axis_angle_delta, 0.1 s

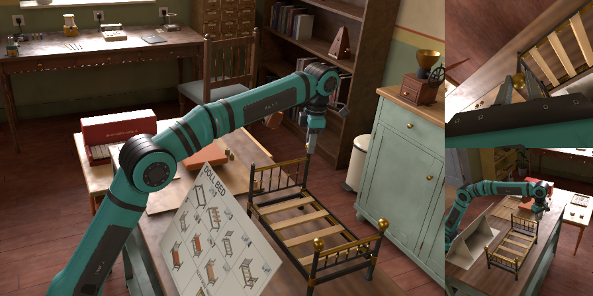R 902 -55 240, 0 0 -100, -57 -82 0, 26. Base. Camera 13 -867 889, 49 72 -49, 83 -55 3

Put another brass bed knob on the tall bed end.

position: 0.0 0.0 -0.2; rotation: 0.02 0.01 -1.00 26.5; gripper: 0.1
base: 0.0 0.0 0.0
